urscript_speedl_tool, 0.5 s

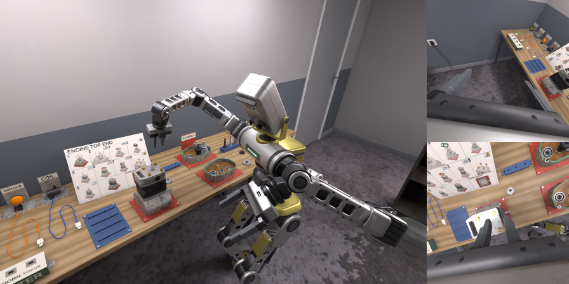R -253 549 990, -17 96 24, 83 1 55, 28. L 61 472 442, -80 58 -15, -19 -1 98, 110. Base. Camera 893, 2 47 88, 100 -4 0

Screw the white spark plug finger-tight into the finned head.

speedl(in_tool([0.054, 0.068, -0.049, 0.53, 0.49, -1.11]), a=5) # right
rq_move(191) # right
speedl(in_tool([0.000, 0.000, 0.000, 0.00, 0.00, 0.00]), a=5) # left
rq_move(0) # left
set_base([0.000, 0.000, 0.000])
